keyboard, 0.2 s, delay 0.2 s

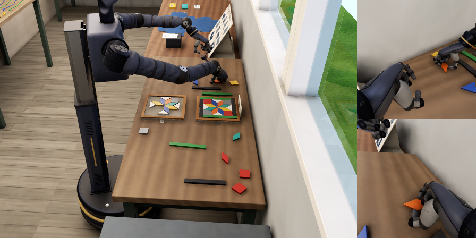R 233 1092 1926, -18 94 29, 78 -4 62, 21, tips 17 22 106, 17 72 107, 6 44 74, -10 40 66, -21 39 59. L 156 982 2083, 2 94 -34, -100 4 5, 19, tips 17 -23 106, 17 -70 108, 6 -44 74, -10 -40 66, -22 -39 59. Base. Camera 1095, 0 58 81, 100 0 0

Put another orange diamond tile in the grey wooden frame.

-
